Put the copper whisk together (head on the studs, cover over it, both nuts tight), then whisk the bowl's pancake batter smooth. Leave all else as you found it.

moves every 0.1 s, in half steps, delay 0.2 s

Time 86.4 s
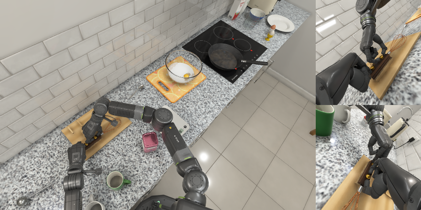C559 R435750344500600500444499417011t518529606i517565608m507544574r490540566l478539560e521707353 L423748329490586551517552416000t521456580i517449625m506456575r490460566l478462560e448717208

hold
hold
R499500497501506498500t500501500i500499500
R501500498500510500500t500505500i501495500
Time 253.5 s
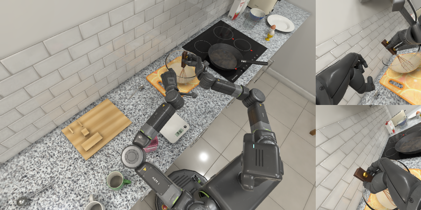C559 R553702459420524555557500582021t513529624i520565625m504565625r488566622l472561609e647710396 L533698412495582557508557418018t517476607i517430608m506456574r490460566l479461559e492697305

R499502596t507537484l500499500e461490498
R601516553e579508502
R646520517e634518500
R603512499
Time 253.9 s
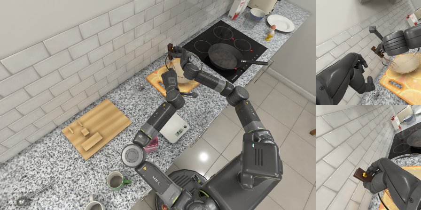C559 R542703476420525555557500582021t514528624i520565625m504565625r488565621l472562609e639709396 L533698412495582557508557418018t517476607i517430608m506456574r490460566l479461559e492697305

R535500494
hold
hold
hold
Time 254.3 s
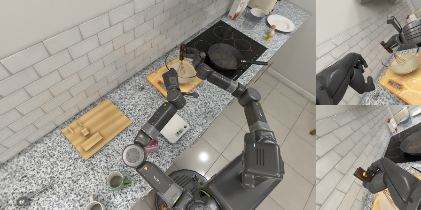C559 R560705477420524555557500582021t515528624i520565625m504565625r488564621l472561609e651711396 L535698412494582557507557418018t517476607i517430608m506456574r490460566l479461559e492697305

hold
R507494498
R506496500
R506496500
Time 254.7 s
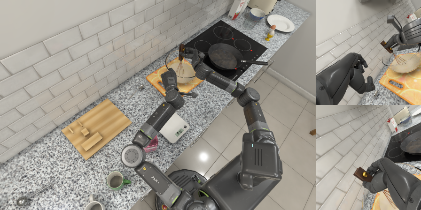C559 R559705478420524555557500582021t515528624i520565625m504565625r488564621l472561609e651711396 L534698412494582557507557418018t517476607i517430608m506456574r490460566l479461559e492697305

hold
hold
hold
hold
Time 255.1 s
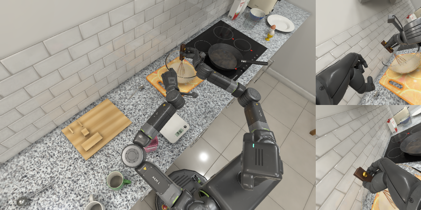C559 R560705478420524555557500582021t515528624i520565625m504565625r488564621l472561609e652711396 L534698412494582557507557418018t517476607i517430608m506456574r490460566l479461559e492697305

R491490535
R481482574
R475478599
R469478591e399464500
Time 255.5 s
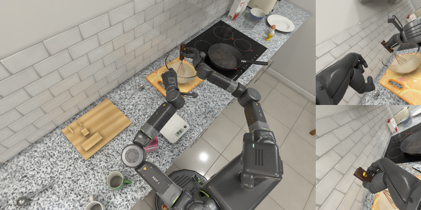C559 R559705482420524555557500582021t515528624i520565625m504565625r488564621l472561609e647710396 L534698412494582557507557418018t517476607i517430608m506456574r490460566l479461559e492697305

R437482526e409474494
R402484450e427490492
R408492387e476512497
R446494365e518518502
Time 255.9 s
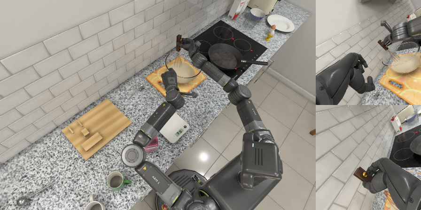C559 R550702495420524555557500582021t515528624i520565625m504565625r488564621l472561609e631706396 L534699413494582557507557418018t517476607i517430608m506456574r490460566l479461559e492697305

R501498364e557522505
R551496371e593520504
R597498392e622514499
R636498434e644508489
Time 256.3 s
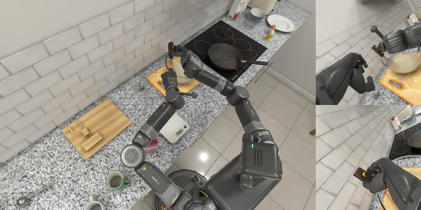C559 R542702470421524556557500582021t514528624i520565625m504565625r488565621l472561609e640709396 L534698412495582557507557418018t517476607i517430608m506456574r490460566l479461559e492697305

R633502490e632502481
R566512565e544502493
R483520620e451502508
R447514636t504537483m500490496l500501500e403498515
